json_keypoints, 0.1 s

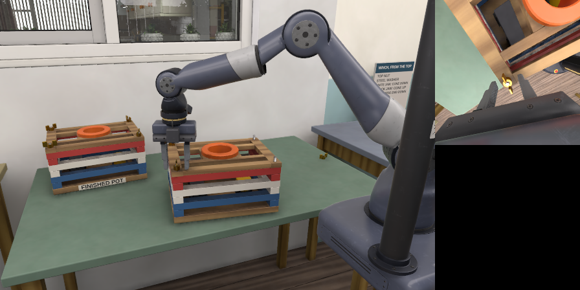R 380 485 183, -1 0 -100, -37 -93 0, 46. Base. Camera -453 674 549, 88 -33 -34, -35 -94 0
{"arm": {"points": [381.1, 484.7, 303.0, 392.0, 515.5, 182.9, 367.7, 454.2, 183.0]}, "base": [0.0, 0.0, 0.000]}

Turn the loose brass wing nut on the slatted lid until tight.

{"arm": {"points": [380.6, 484.6, 303.1, 385.7, 500.5, 183.1, 373.2, 468.9, 183.2]}, "base": [0.2, 0.2, 0.000]}
